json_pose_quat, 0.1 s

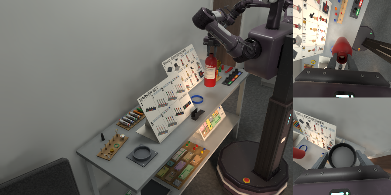R 593 -211 373, 45 46 -77, 71 -70 -1, 91. L 374 130 329, -1 0 -100, -91 -42 1, 31. Base. Camera -721 1443 1084, 69 -47 -54, -60 -80 -7
{"right": {"position": [0.593, -0.211, 0.373], "rotation": [0.133, -0.868, -0.362, -0.313], "gripper": 0.091}, "left": {"position": [0.374, 0.130, 0.329], "rotation": [0.003, 0.843, -0.538, -0.002], "gripper": 0.031}, "base": [0.000, 0.000, 0.000]}

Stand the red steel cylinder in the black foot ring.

{"right": {"position": [0.593, -0.212, 0.373], "gripper": 0.081}, "left": {"position": [0.374, 0.129, 0.331], "gripper": 0.000}, "base": [0.000, 0.002, 0.004]}
